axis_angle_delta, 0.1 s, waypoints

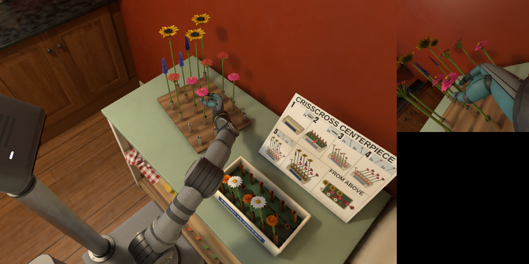R 573 342 187, -19 97 -16, 98 19 -4, 11, tips 12 22 105, 13 56 106, 5 37 62. Base. Camera 47 -222 1017, 38 44 -81, 75 -66 -1

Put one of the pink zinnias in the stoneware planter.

position: 0.0 0.2 -0.1; rotation: -0.76 -0.17 -0.63 0.3; gripper: 1.1; thumb: 0.0 0.0 0.0; index: 0.0 0.0 0.0; middle: 0.0 0.0 0.0
base: 0.1 0.0 0.0
